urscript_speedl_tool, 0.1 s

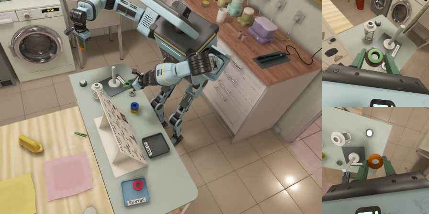R -380 970 1220, 0 100 0, -80 0 60, 40. L -89 1052 1003, -71 63 32, 42 1 91, 53. Base. Camera 1241, 8 78 62, 99 -11 0

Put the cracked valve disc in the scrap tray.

speedl(in_tool([0.000, 0.000, 0.000, 0.00, 0.00, 0.00]), a=5) # right
rq_move(176) # right
speedl(in_tool([-0.169, -0.118, -0.105, 0.31, -0.05, -0.29]), a=5) # left
rq_move(146) # left
set_base([0.000, 0.000, 0.00])
